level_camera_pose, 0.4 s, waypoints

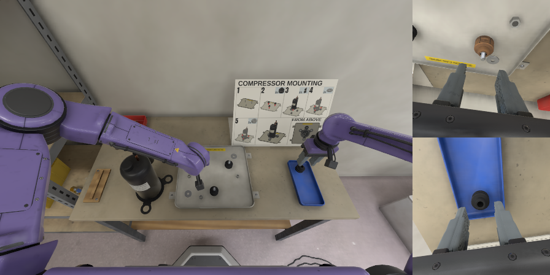R 397 594 343, 0 100 0, -100 0 0, 40. L -38 588 357, 0 85 53, -100 0 -1, 45. Base. Head 0 52. Camera 665, 0 79 62, 100 0 0
R599649336500600500400500500040 L491647339500585553400500499045 B500500500 E500500

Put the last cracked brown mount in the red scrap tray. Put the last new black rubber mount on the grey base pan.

R600662336 L491661339499585553400500499045 E501499
